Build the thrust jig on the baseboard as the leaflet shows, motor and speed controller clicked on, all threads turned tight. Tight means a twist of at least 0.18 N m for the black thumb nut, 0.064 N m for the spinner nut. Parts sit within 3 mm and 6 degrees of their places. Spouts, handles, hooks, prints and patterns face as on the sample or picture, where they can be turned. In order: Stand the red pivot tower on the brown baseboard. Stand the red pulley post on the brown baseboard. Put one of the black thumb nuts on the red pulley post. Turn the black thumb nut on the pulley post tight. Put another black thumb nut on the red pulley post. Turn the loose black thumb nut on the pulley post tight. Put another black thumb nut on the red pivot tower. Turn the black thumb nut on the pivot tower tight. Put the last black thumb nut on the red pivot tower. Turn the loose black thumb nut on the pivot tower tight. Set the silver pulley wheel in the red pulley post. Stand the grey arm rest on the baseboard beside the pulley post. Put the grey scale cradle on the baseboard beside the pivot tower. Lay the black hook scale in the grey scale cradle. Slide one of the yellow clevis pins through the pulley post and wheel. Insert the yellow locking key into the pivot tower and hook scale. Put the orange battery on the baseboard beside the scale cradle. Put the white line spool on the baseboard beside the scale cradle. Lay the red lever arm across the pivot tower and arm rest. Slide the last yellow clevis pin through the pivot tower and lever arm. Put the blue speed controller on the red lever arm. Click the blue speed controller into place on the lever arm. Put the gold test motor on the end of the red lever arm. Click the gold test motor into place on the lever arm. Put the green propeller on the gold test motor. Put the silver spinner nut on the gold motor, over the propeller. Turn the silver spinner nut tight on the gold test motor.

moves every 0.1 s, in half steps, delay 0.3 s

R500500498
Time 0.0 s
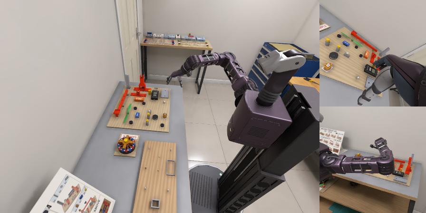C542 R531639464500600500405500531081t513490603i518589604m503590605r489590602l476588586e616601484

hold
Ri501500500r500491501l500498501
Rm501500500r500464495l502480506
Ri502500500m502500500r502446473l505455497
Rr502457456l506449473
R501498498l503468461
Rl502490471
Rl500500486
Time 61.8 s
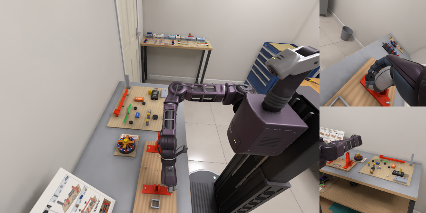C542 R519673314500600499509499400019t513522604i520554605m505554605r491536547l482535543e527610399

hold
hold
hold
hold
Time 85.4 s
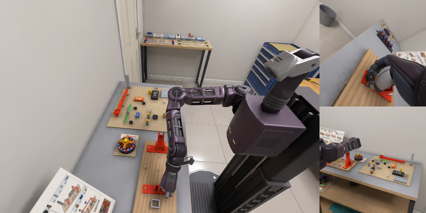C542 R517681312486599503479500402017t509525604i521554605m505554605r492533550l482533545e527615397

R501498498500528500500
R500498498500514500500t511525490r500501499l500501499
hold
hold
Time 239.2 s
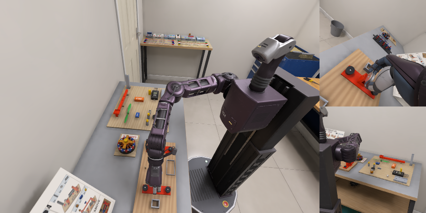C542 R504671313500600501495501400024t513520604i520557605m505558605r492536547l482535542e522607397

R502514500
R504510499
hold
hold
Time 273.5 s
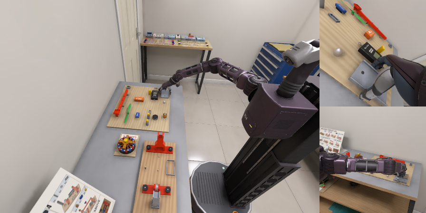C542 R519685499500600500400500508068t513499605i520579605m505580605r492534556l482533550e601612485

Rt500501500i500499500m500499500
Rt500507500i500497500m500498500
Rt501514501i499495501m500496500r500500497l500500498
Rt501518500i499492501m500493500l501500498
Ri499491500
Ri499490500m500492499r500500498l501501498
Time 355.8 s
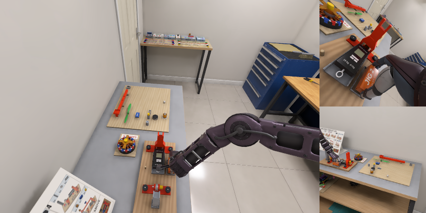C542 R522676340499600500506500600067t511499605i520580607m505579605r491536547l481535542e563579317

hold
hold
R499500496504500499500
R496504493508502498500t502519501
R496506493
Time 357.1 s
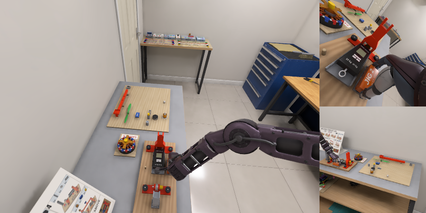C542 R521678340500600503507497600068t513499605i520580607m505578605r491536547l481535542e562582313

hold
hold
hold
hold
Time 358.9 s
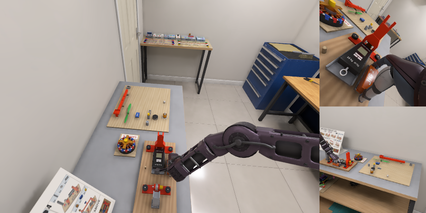C542 R521680340500600503507497600073t512494605i519581607m506579605r492534555l482532550e562584312

Rr500500498
Rr500500498l500500498
hold
Rt500519501i500493501r499500498l500500498
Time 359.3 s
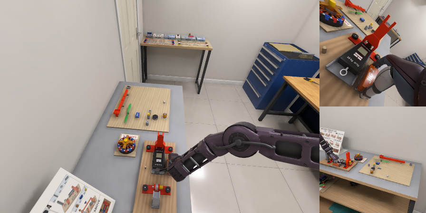C542 R521680340500600503507497600069t513499605i520582607m506579605r492534552l483533547e562584312

hold
Rr500500498
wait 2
R501492498r500501499l500501499
R502484500
R502478500500502502500
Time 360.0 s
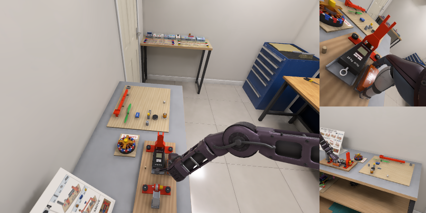C542 R521680340500600503507497600069t513499605i520581607m506579605r492534549l482533544e562584312

R502478500
R502484500m499487499r499501499l500501500
hold
hold
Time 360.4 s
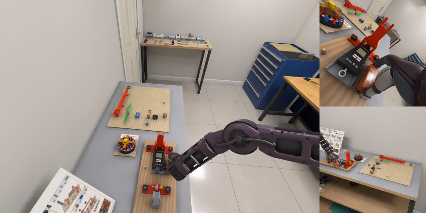C542 R521678340500600503507497600069t513499605i520581607m506579605r492535548l482534543e562582314

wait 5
Rt499518501m500487499r500501500
R501498498
hold
hold
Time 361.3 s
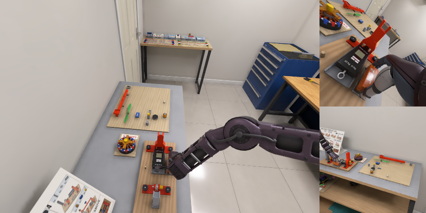C542 R521676340500600503508497600069t513499605i520581607m505579605r491535547l482535543e563580315

R502502500496500499500
R502506500494500500500
R502508500
R502506500
R501506498
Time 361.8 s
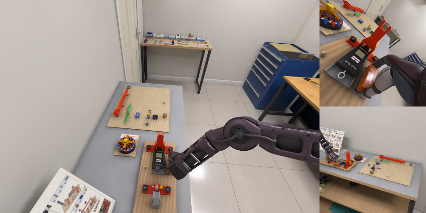C542 R521677340500600502508498600069t512499605i520581607m505579605r491536547l482535543e563581315

R502504500
R501506498
R501508498
R501508498
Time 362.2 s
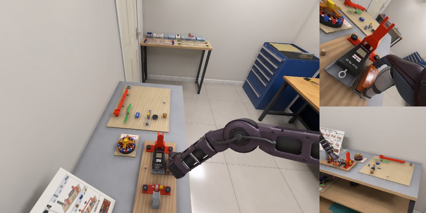C542 R521679340500600500508500600069t512499605i519581607m505579605r491536547l482535543e563582314

R502506500
hold
hold
hold
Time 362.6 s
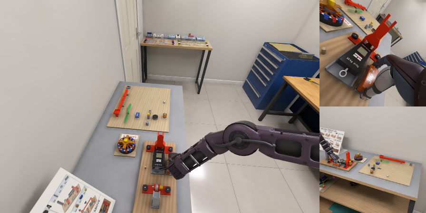C542 R521680340500600500508500600069t512499605i520581607m505579605r491536547l482535543e563584313

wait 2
R501496498
R502490500
hold
R502492501
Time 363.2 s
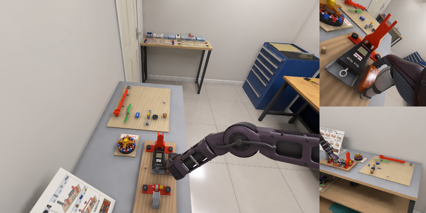C542 R521680340500600501508499600069t512499605i520580607m505579605r491536547l482535543e563584313

hold
R500496498
R501498496
R500498494
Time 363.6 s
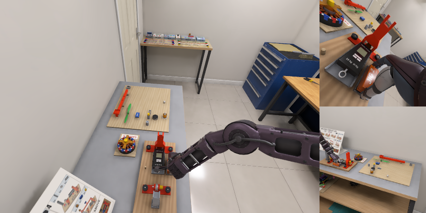C542 R521679340500600500508500600069t512499605i520580607m505579605r491536547l482535543e563583314

R503498495t502518501e497498495
R505498497
hold
R504498501
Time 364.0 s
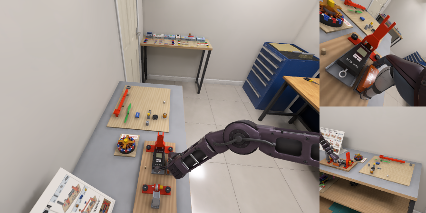C542 R521679340500600500508500600069t512499605i520580607m505579605r491536547l482535543e563583314

hold
R500496502
hold
R499498496
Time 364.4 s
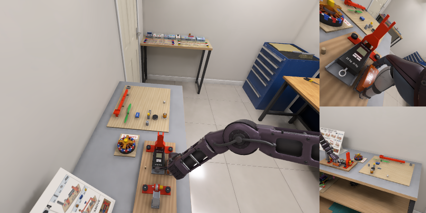C542 R522679340500600500508500600069t513499605i520581607m505579605r491536547l482535543e562582313

R501504496
R501510496t499518501
R501508498
hold
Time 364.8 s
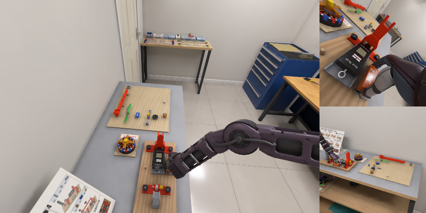C542 R521679340500600500508500600069t513499605i520581607m505579605r491536547l482535543e562582313

hold
R504494499500500502500
R503486497503498503500
R504480499505498505500
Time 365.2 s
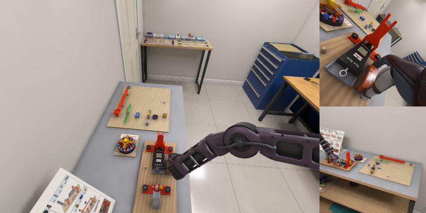C542 R521680340500600501508499600069t512499605i520580607m505579605r491536547l482535543e562584312

R504478499505500505500
R503484497505500505500
R501492498502500501500
hold
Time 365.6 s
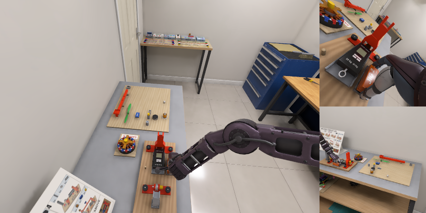C542 R521679340498600502507498600069t512499605i520580607m505579605r491536547l482535543e562582314

hold
hold
hold
hold
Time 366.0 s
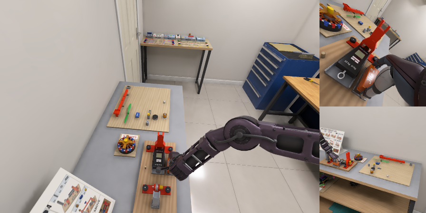C542 R521677340497600504507496600069t512499605i520580607m505579605r491536547l482535543e563580315

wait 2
R502500501495502497500
R502504501492502494500
R502506500
R501506498497500497500
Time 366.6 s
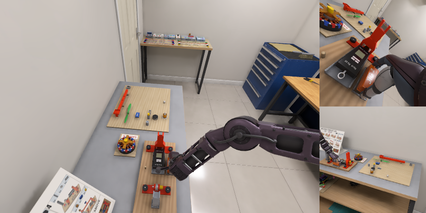C542 R521677340497600504507496600069t512499605i520580607m505579605r491536547l482535543e563580315

R502504500
R502504500
R504506499
R503506497
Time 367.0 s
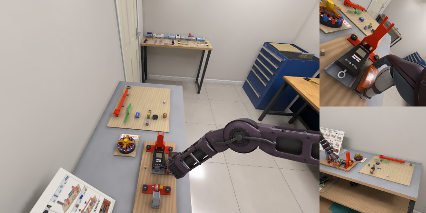C542 R521679340500600500508500600069t512499605i520580607m505579605r491536547l482535543e563582314

R503506497
R501506498
hold
hold
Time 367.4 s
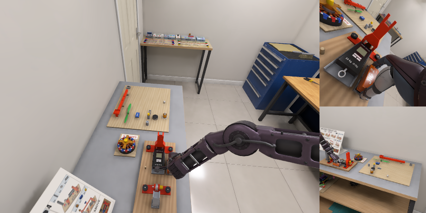C542 R522680340500600500508500600069t512499605i520580607m505579605r491536547l482535543e563583313

hold
hold
hold
Rt501509501i499497500m500494500
Rt500501500i500500501m500499500
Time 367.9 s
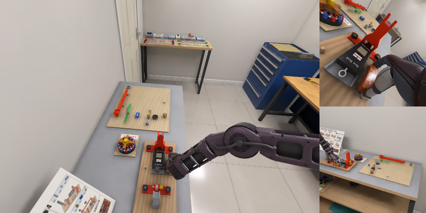C542 R522680340500600501508499600069t512498605i520580607m505579605r491536547l482535543e563584312

Rt500499500i500502500m500502500
hold
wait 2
Rt500499500i500505499m500496501r500498507l500498506
Rm500495500r500498508l501498507
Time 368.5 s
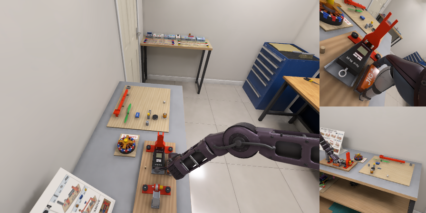C542 R522681340500600500508500600073t512496605i520583606m505581605r491536547l482535543e563585312

Rm500499500
Rt500509502i500499501m500498500r500500502l500500502
Rt501518503i500494502m500494500r500500498l500500498
Rt501524502i500490502m500490499
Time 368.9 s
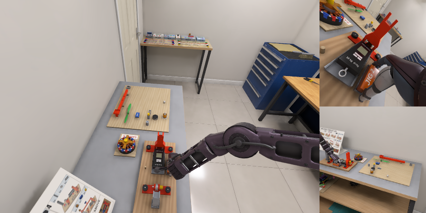C542 R522681340500600500508500600076t512494605i519585606m505579605r491534554l482533549e563584312

Rt501521501m500489499r500500498
Rt500519501m500488499r500500498l501501498
Rm500487499r500500498
Rr500500498l501501498
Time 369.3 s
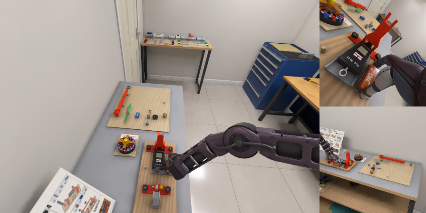C542 R522681340500600500508500600069t513499606i520582607m505580605r491534553l482533548e563584312

Rr500500498l500500498
hold
Rr500501498l500500498
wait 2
Rr500501498l500501499
hold
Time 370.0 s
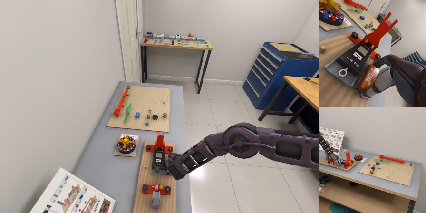C542 R522681340500600500508500600068t512499606i520581607m506579605r492535549l482534544e563584312

hold
R502492500
R502484500
R502478500499498502500
R501478498
R503486497500498500500
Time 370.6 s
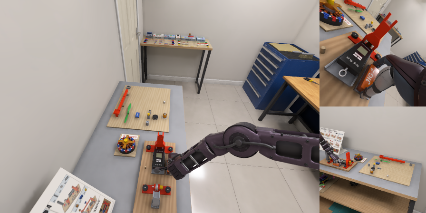C542 R522680340500600500508500600068t512499606i520581607m506579605r492536547l482535543e563584312

hold
hold
hold
hold
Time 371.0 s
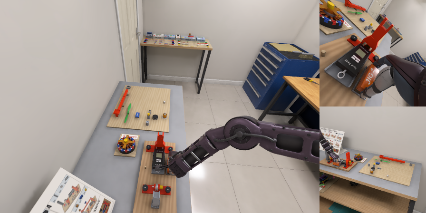C542 R522677340500600500507500600068t512499606i520581607m506579605r492536547l482535543e563580315

hold
hold
R501496498
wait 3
Rt502518501i499495501m499488499
hold
hold
R504502499500498500500
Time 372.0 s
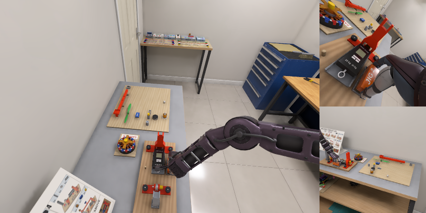C542 R521677340500600500507500600068t512499606i520581607m506579605r492536547l482535543e563580315

R504506499t499517501
R504506499
R501504498
R501504498t498517501
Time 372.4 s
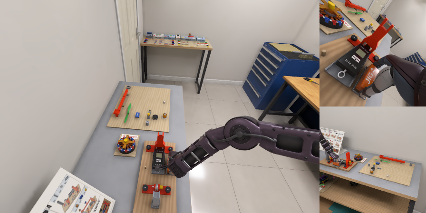C542 R521677340500600500506500600068t514500606i519582606m505580605r492536547l482535543e563580315

R501506498
R501506498
R501508498
R502506500
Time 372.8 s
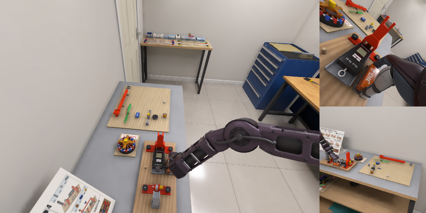C542 R522679340500600500506500600068t513500606i519582606m505580605r492536547l482535543e563582314

R504506499
hold
hold
hold
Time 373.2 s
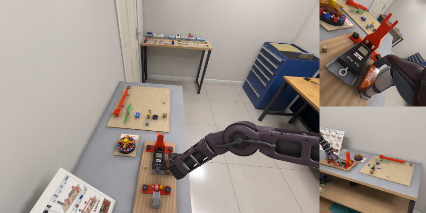C542 R521681340500600500506500600068t512500606i519582606m505580605r492536547l482535543e563584313

hold
Rt498517501i501494501m501488499
hold
hold
Rt499509501i500498501m500494500
Rt500501500i499500500m499500500
R502502500500498500500t500499500i499501500m499501500
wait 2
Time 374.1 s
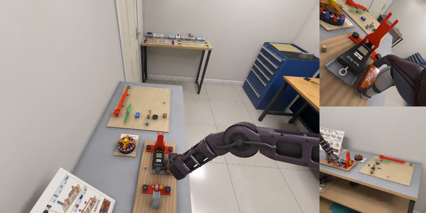C542 R522681340500600500506500600070t512499606i520582606m506580605r492536547l482535543e563584313

hold
R499482496500498500500
R494464493500494500500t500503501i500498501e496462517
R481454488500484500500t500503501
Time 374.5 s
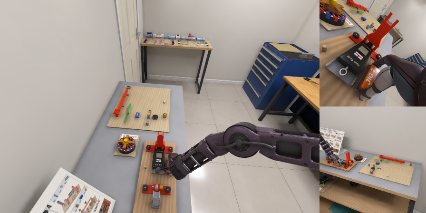C542 R522681340500600500505500600074t512496605i519584606m505581605r492536547l482535543e563584312

R468458479500474500500i500497500
R458460471500466500500t500499499i501500499m500504500r500498502l500498502
R457462469500462500500t500497499i501502499r500498505l500498505
R461464469500460500500t500496499i501504499r500498505l500500504
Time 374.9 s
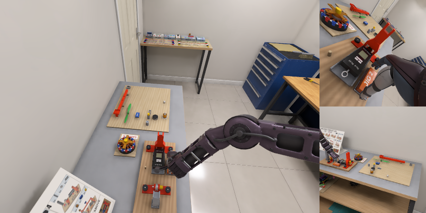C542 R519675339500600500498500600070t512499606i519582607m505581605r492536547l482535543e562579315

R467466467500460500500t500496499r500500503l501500502
R469466467500458500500r500500502l501500501
R471466466500458500500i500501500r500500502l500500501
R473468468500460500500l500500501
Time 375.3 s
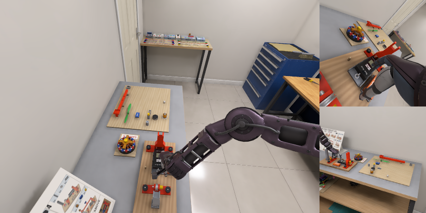C542 R511668333500600500473500596075t512496605i520583606m505585605r492533552l482534547e562574317

R477468467500460500500r500500502l500500501
R479470466500460500500l500500501
R481470466500460500500l500500501
R482472463500460500500
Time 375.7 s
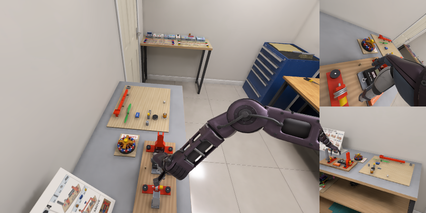C542 R505662327500600500447500585078t512494604i520585605m505585605r492533554l482533548e562569320

R485472465500460500500
R489472464500460500500l501500501
R491472465500460502500
R493472463498460500500
